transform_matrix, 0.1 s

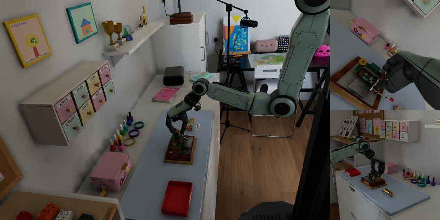R 569 -128 963, 0 0 -100, 99 -13 0, 18, tips 21 38 149, 31 75 150, 7 74 149, -13 51 68. Camera 500 873 1658, 11 -86 -49, -99 -5 -12
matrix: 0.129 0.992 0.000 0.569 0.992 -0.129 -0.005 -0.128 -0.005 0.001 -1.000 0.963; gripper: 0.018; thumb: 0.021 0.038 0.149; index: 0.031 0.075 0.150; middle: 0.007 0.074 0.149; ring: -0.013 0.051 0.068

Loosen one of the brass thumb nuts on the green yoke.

matrix: 0.130 0.992 -0.003 0.569 0.992 -0.130 -0.005 -0.128 -0.005 -0.002 -1.000 0.962; gripper: 0.019; thumb: 0.020 0.037 0.149; middle: 0.007 0.075 0.149
